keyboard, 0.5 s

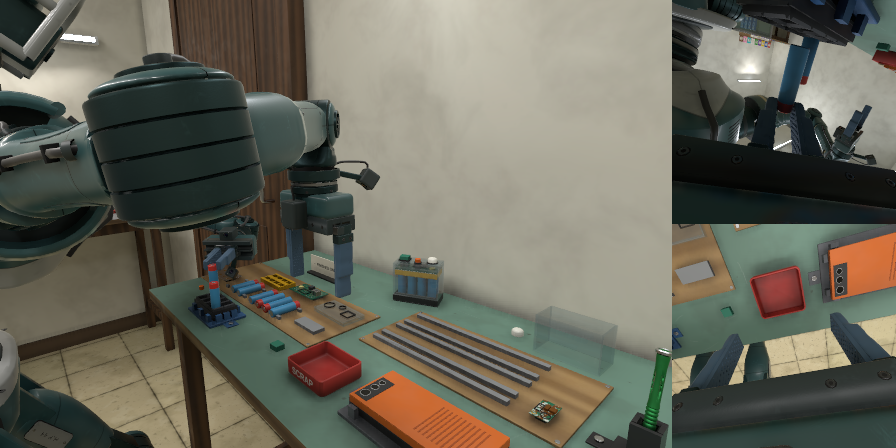R -31 189 536, 0 100 0, 62 0 -78, 99. L -261 246 796, -11 9 -99, 99 1 -11, 17. Base. Camera 347, -1 21 98, 100 3 0

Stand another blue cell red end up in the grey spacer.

L> a2 f13 s13 x7
